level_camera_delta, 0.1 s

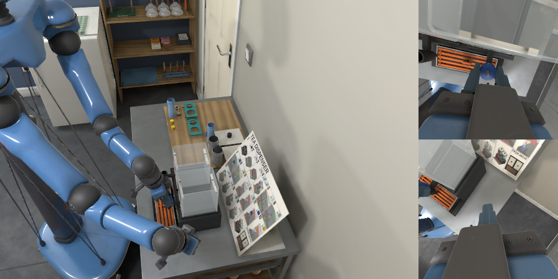R -26 994 537, 31 82 48, 84 0 -54, 0. L -130 1031 722, 30 95 8, 26 0 -97, 34. Base. Camera 1194, 2 70 72, 100 -3 0

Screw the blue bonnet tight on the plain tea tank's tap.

R500500500500500500501 L500500500500535500495 B500500500
